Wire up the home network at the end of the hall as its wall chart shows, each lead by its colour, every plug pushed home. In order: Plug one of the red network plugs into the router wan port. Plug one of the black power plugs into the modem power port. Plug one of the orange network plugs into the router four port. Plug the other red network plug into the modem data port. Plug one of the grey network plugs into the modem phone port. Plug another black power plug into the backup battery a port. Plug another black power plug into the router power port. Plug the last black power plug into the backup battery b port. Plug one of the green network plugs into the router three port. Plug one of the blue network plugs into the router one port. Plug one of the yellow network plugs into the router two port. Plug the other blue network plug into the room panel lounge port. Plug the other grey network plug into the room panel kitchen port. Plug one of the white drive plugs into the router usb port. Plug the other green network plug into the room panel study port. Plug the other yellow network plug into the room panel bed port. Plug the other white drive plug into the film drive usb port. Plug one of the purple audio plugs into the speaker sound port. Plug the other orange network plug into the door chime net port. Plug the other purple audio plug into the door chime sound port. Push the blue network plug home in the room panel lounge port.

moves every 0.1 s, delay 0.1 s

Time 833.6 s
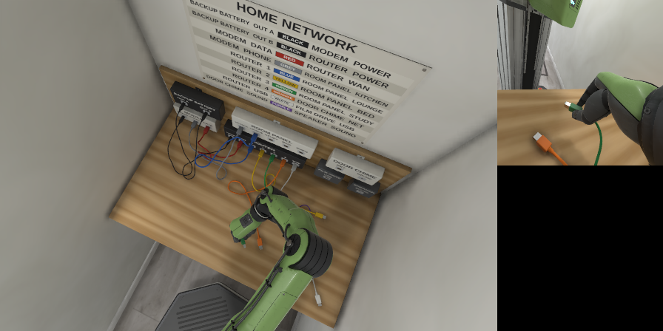C572 R490793283492597478412483455001t517536624i516558625m507545563r490543555e532696264

hold
hold
R501500500
Rt499513495
hold
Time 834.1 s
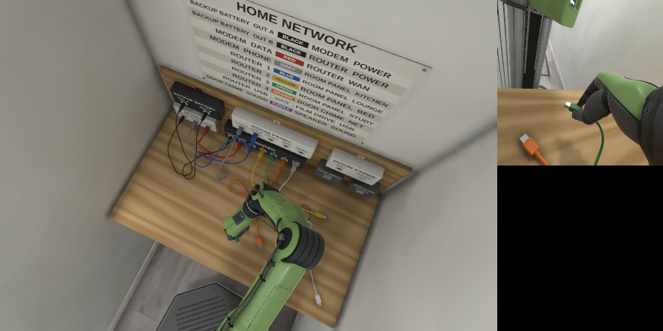C572 R487793285493597478414483452001t517536624i516558625m507545563r490543555e528696269

hold
R501498504504497503500
R502495509509493506500
R502492515514489509500
R502491519518486511500
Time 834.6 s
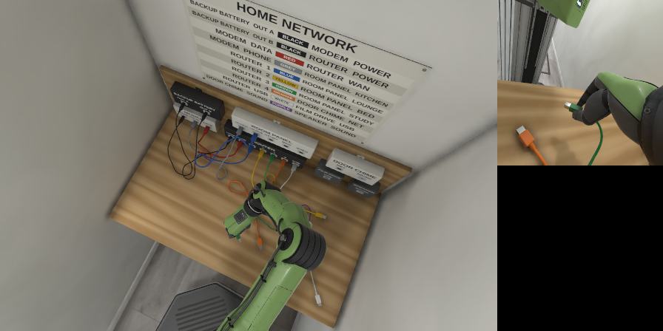C572 R488792289487598489420483443001t516535624i516558625m507545563r490543555e529695268

R503491523521484513500
R503490525523484513500
R503489526524484512500
R504488526525484512500
R504488526525485511500
